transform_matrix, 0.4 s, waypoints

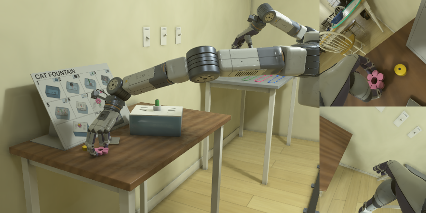R 530 -137 299, 0 0 -100, 100 0 0, 96, tips 15 -12 123, 21 106 124, 4 106 125, -13 107 122, -28 104 102. L 520 729 18, 0 0 -100, 29 -96 0, 44, tips 15 -15 124, 24 -75 125, 6 -74 125, -10 -40 60, -21 -40 55. Base. Camera -389 1300 434, 71 -67 -24, -68 -73 0
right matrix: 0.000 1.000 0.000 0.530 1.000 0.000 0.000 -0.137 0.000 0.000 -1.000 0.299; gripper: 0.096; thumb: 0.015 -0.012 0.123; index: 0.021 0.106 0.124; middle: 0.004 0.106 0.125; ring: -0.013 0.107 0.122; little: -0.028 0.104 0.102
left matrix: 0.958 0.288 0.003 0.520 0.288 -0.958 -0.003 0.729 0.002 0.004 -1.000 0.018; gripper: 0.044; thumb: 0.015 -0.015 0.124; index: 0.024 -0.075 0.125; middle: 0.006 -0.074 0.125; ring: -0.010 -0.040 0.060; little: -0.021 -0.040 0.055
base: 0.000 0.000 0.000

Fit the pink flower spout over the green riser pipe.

left matrix: 0.972 0.237 0.002 0.524 0.237 -0.972 -0.003 0.705 0.001 0.003 -1.000 0.049; gripper: 0.030; thumb: 0.017 -0.035 0.120; index: 0.023 -0.065 0.123; middle: 0.006 -0.064 0.122; ring: -0.010 -0.041 0.057; little: -0.021 -0.041 0.052
